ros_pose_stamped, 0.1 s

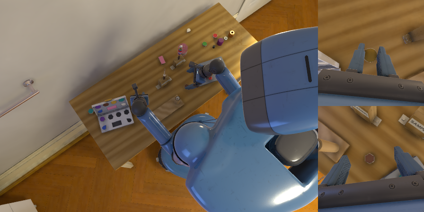R 352 -120 874, 38 33 -87, 65 -76 0, 94. L 477 147 852, 46 -35 -82, -61 -80 0, 28. Base. Camera 95 359 2089, 20 -19 -96, -67 -74 1
right_pose: {position: {x: 0.3521, y: -0.1201, z: 0.8741}, orientation: {x: -0.905, y: -0.337, z: -0.242, w: 0.090}}
right_gripper: {position: 0.0940}
left_pose: {position: {x: 0.4768, y: 0.1466, z: 0.8515}, orientation: {x: 0.903, y: -0.305, z: 0.288, w: 0.096}}
left_gripper: {position: 0.0285}
base: {forward: 0.0000, left: 0.0000, turn_left: 0.000}

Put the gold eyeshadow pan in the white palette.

right_pose: {position: {x: 0.3521, y: -0.1203, z: 0.8741}, orientation: {x: -0.905, y: -0.337, z: -0.242, w: 0.090}}
left_pose: {position: {x: 0.4635, y: 0.1969, z: 0.8582}, orientation: {x: 0.909, y: -0.289, z: 0.285, w: 0.091}}
left_gripper: {position: 0.0186}
base: {forward: 0.0001, left: -0.0001, turn_left: 0.000}
